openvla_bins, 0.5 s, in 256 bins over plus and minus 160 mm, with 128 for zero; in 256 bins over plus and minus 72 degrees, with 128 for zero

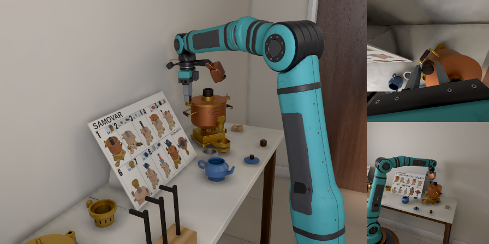R 21 -104 1316, 4 94 33, 29 -33 90, 35. Camera 564, -4 -94 -33

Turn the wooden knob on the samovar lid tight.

128 128 128 125 36 96 81
